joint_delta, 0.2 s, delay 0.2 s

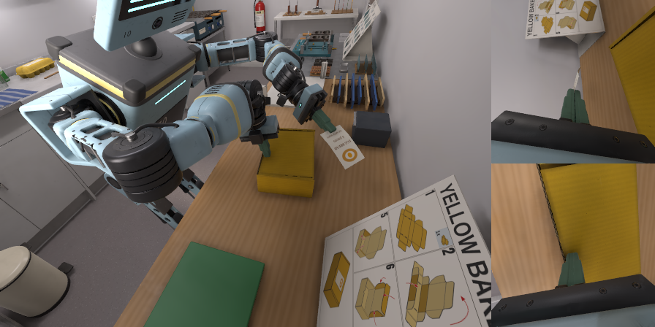R joints 127 24 -95 108 86 -77 -11, 486 -31 85, 20 14 -97, 97 10 21, 0. L joints 121 32 -95 100 40 -34 -31, 659 8 169, 71 -58 -40, -32 25 -92, 0. Torso joints 380. Base. Camera 645 -554 533, -31 68 -67, 94 33 -9

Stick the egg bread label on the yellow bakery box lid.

R528516506509531491490500 L569488505557548321595500 T499 B500500500
